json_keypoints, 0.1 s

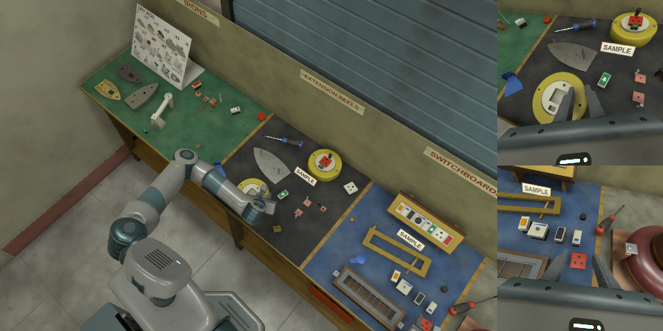R 642 -610 49, 64 7 -77, 11 -99 -1, 60. L 600 168 63, 55 33 -76, 49 -87 -2, 27. Camera 105 -362 1657, 30 38 -88, 71 -70 -6
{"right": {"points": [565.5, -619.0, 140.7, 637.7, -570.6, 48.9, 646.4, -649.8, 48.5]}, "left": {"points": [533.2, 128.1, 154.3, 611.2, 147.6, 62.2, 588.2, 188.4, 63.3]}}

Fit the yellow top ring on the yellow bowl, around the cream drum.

{"right": {"points": [565.6, -618.9, 140.9, 637.9, -570.5, 49.1, 646.5, -649.6, 48.7]}, "left": {"points": [533.8, 128.5, 152.7, 615.4, 141.5, 60.3, 585.0, 195.3, 61.7]}}
